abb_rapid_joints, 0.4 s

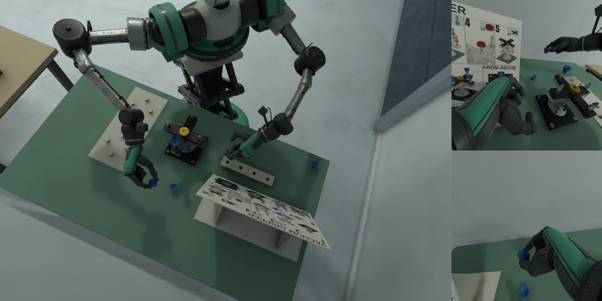R joints 70 109 -68 125 41 -41 130, 502 -467 178, 70 31 -64, 42 -91 1, 6, tips 15 33 124, 16 61 125, 7 45 63, -10 43 56, -22 42 50. L joints 80 17 -76 78 115 -50 12, 474 -163 125, -58 -51 -64, -66 75 0, 24, tips 16 -20 107, 17 -74 107, 7 -44 74, -9 -40 66, -21 -39 59. Torso joints 233. Base. Camera 776 -403 1004, -30 23 -92, 46 89 8
T_ROB_R: MoveAbsJ [69.6,108.7,-68.2,124.8,40.9,-41.1,129.6], vmax, fine, tool0;
T_ROB_R: g_MoveTo 5.6;
T_ROB_R: Set_thumb [15.4,32.5,123.8];
T_ROB_R: Set_index [15.9,61.5,125.0];
T_ROB_R: Set_middle [6.8,44.7,62.6];
T_ROB_R: Set_ring [-10.0,43.3,55.5];
T_ROB_R: Set_little [-21.9,41.8,50.4];
T_ROB_L: MoveAbsJ [80.4,17.5,-75.9,77.7,114.7,-50.0,11.7], vmax, fine, tool0;
T_ROB_L: g_MoveTo 24.0;
T_ROB_L: Set_thumb [16.1,-19.8,106.6];
T_ROB_L: Set_index [16.6,-73.8,107.2];
T_ROB_L: Set_middle [6.5,-43.8,73.9];
T_ROB_L: Set_ring [-9.5,-40.0,66.1];
T_ROB_L: Set_little [-21.0,-39.2,59.4];
Set_torso [232.6];
Set_base [0.0,0.0,0.0];

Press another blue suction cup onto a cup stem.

T_ROB_R: MoveAbsJ [70.9,114.8,-66.9,131.4,43.7,-43.9,130.7], vmax, fine, tool0;
T_ROB_R: g_MoveTo 0.0;
T_ROB_R: Set_thumb [16.8,42.0,120.8];
T_ROB_R: Set_index [17.1,51.9,121.9];
T_ROB_R: Set_middle [6.8,44.7,62.5];
T_ROB_R: Set_ring [-10.2,43.6,55.4];
T_ROB_R: Set_little [-21.3,41.4,50.7];
T_ROB_L: MoveAbsJ [80.5,17.4,-75.9,77.6,114.6,-50.0,11.8], vmax, fine, tool0;
T_ROB_L: Set_thumb [16.8,-19.0,106.3];
T_ROB_L: Set_middle [6.5,-43.9,73.7];
T_ROB_L: Set_ring [-9.5,-40.3,65.2];
T_ROB_L: Set_little [-20.8,-39.2,59.5];
Set_base [-0.1,0.0,0.0];
